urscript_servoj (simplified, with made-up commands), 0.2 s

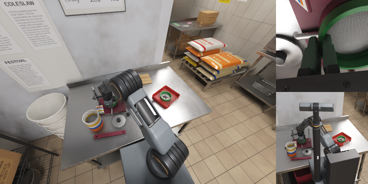R joints -24 45 92 0 43 -57, 520 205 70, 0 0 -100, 99 -16 0, 8. Torso joints 581. Base. Head -18 48. Camera 15 142 747, 63 -21 -75, -31 -95 0
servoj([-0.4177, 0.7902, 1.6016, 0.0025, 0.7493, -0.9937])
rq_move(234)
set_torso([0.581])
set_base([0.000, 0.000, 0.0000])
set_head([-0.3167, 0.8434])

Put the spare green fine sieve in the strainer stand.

servoj([-0.4181, 0.7982, 1.6021, 0.0019, 0.7397, -0.9929])
rq_move(255)
set_base([0.000, 0.000, -0.0003])
